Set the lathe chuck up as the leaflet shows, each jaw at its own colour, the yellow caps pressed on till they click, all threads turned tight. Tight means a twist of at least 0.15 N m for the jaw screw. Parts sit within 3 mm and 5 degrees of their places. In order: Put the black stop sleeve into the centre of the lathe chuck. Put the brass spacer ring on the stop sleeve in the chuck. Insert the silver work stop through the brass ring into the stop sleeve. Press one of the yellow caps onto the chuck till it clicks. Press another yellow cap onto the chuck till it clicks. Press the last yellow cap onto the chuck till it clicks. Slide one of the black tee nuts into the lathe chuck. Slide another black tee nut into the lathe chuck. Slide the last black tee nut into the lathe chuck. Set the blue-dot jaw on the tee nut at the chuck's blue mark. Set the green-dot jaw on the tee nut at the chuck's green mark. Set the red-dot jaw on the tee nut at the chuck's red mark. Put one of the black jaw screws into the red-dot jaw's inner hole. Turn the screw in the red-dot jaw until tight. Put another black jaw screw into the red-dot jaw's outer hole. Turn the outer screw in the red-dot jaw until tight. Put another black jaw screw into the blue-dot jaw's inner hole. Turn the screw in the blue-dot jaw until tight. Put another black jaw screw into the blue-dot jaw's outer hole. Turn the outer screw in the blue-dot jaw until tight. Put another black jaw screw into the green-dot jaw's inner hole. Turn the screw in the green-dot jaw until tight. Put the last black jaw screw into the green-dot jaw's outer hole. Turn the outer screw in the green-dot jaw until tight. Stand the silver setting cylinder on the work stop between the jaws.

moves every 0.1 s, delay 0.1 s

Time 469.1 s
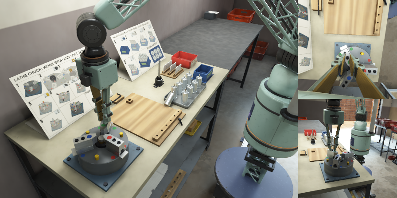C536 R456638407500600500578500437018e554495436

R500500500500464500500
R500500500500459500500
R501500500500458500500
R500500500500459500500
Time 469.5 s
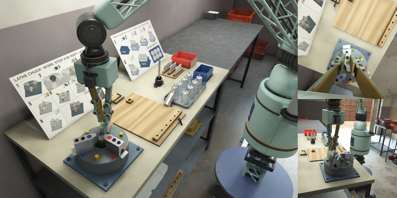C536 R456638407500600500599500484018e554495436

R500500500500459500500
R500500500500459500500
R500500500500459500500
R500500500500459500500
